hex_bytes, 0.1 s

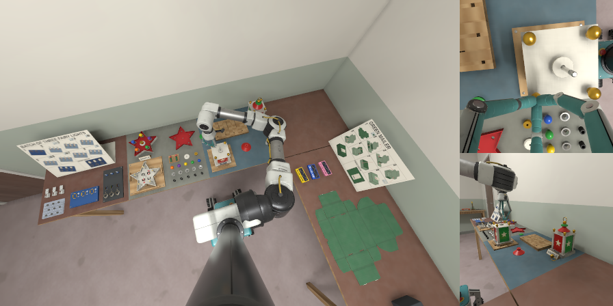R -122 951 426, 1 100 0, -34 0 -94, 0, tips 0 -6 199, 5 2 200, -4 3 200. Base. Camera 1141, 0 93 36, 100 0 0

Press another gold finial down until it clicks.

7FB80180B800800800FFF800800800800800800800800800800800800
